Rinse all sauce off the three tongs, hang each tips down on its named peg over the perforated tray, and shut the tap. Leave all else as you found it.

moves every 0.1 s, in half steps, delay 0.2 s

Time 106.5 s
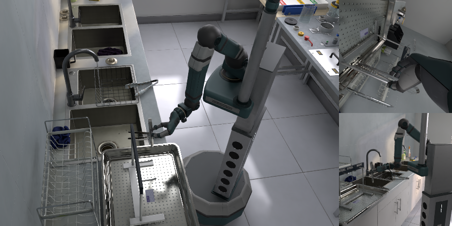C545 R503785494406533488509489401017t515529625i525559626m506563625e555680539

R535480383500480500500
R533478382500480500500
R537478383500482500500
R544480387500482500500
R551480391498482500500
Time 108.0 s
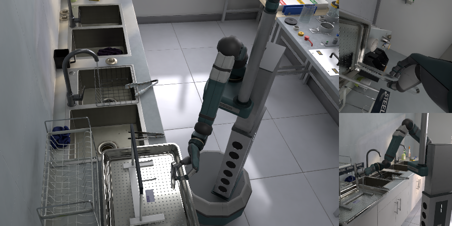C545 R526775432417533455544489411017t515529625i525559626m506563625e575681523

hold
hold
R500502500
R494512499
R488524497500502500500
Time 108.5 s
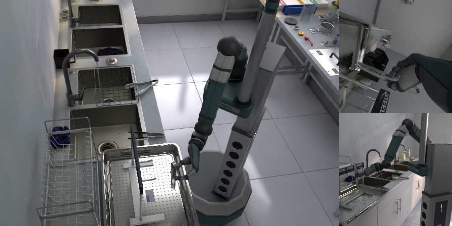C545 R526775432417533455544489411017t515529625i525559626m506563625e575681523

R481534495
R479540495500502500500
R481538495500502498500
R484530496500502498500
R492516498
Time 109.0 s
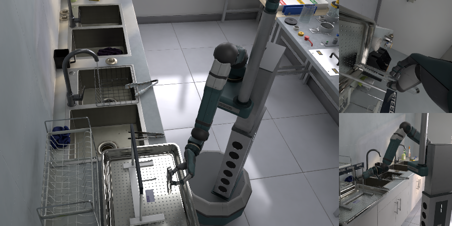C545 R522783431416533457542489410017t515529625i525559626m506563625e572687519

hold
hold
hold
hold
hold
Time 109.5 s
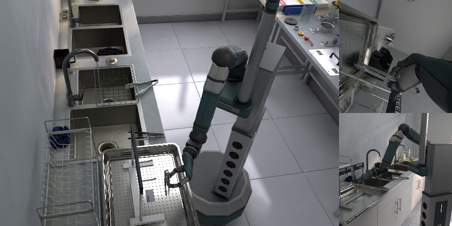C545 R521786430416533458541489410017t515529625i525559626m506563625e570691518

hold
hold
hold
hold
hold
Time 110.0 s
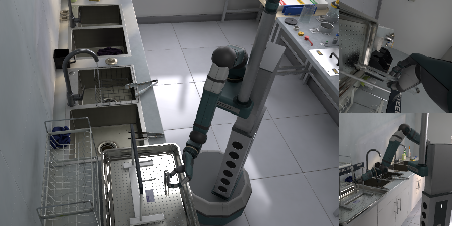C545 R521786430416533458541489410017t515529625i525559626m506563625e570691518

hold
hold
hold
hold
R486500497500502502500
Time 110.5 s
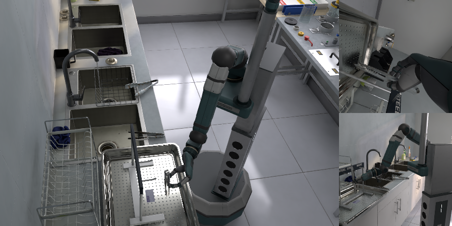C545 R521786430416533458541489410017t515529625i525559626m506563625e570691518

R471500493500504502500
R465502491500504500500
R463502493500504500500
R465500493500504500500
R469500492500504500500
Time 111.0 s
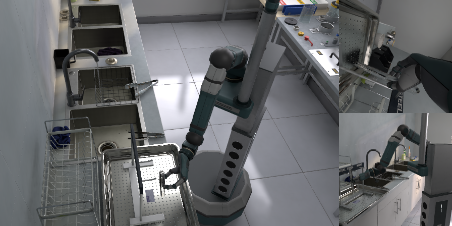C545 R515786429415533460539489409017t515529625i525559626m506563625e568693517

R471502493500504500500
R470502495500504500500
R470500495500504500500
R472502495
R479510495500502500500
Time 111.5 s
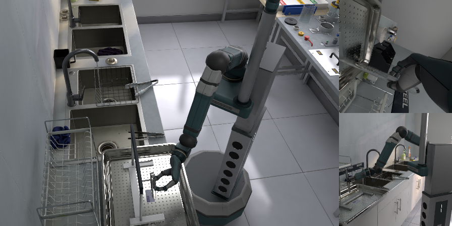C545 R507787427413533463536489407017t515529625i525559626m506563625e565696517

R484516496
R492520500
R496520501
R500520500498500500500
R502522500
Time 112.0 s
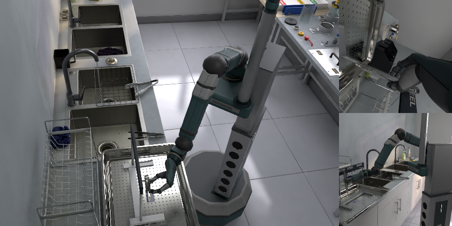C545 R501791426412533465534489406017t515529625i525559626m506563625e562701516

R500518500
R500512500
R501508502
hold
R500500500
